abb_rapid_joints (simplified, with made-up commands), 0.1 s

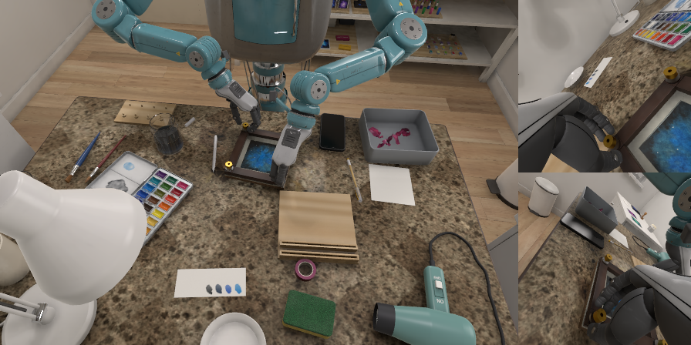R joints 65 34 -81 109 54 -53 10, 433 -24 48, 0 -1 -100, 41 91 0, 24, tips 15 27 124, 24 66 125, 7 66 125. L joints 68 26 -74 84 37 -61 46, 600 97 49, -1 0 -100, -97 26 1, 24, tips 16 -27 124, 24 -66 126, 6 -67 126. Torso joints 268. Base. Camera 1071 98 672, -60 -8 -80, -12 99 0
T_ROB_R: MoveAbsJ [65.0,33.6,-80.9,109.3,53.8,-53.0,10.0], v10, fine, tool0;
T_ROB_R: g_MoveTo 23.9;
T_ROB_R: Set_thumb [15.0,27.3,123.9];
T_ROB_R: Set_index [23.7,66.1,124.9];
T_ROB_R: Set_middle [6.7,66.3,124.9];
T_ROB_L: MoveAbsJ [67.7,26.2,-73.6,84.1,37.0,-61.1,46.1], v10, fine, tool0;
T_ROB_L: g_MoveTo 24.1;
T_ROB_L: Set_thumb [15.5,-27.4,123.9];
T_ROB_L: Set_index [24.0,-66.3,125.7];
T_ROB_L: Set_middle [5.9,-66.7,125.6];
Set_torso [268.5];
Set_base [0.0,0.0,0.0];

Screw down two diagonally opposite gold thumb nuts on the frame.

T_ROB_R: MoveAbsJ [71.4,31.6,-84.9,99.5,80.8,-50.3,-26.7], v400, fine, tool0;
T_ROB_R: g_MoveTo 24.3;
T_ROB_R: Set_thumb [14.7,27.5,123.9];
T_ROB_R: Set_index [23.4,66.4,124.7];
T_ROB_R: Set_middle [6.8,66.2,124.9];
T_ROB_L: MoveAbsJ [65.8,19.8,-71.6,82.8,24.4,-76.9,69.2], v300, fine, tool0;
T_ROB_L: g_MoveTo 24.3;
T_ROB_L: Set_thumb [16.1,-28.0,123.9];
T_ROB_L: Set_index [24.0,-66.0,125.8];
Set_base [0.1,-0.2,0.0];
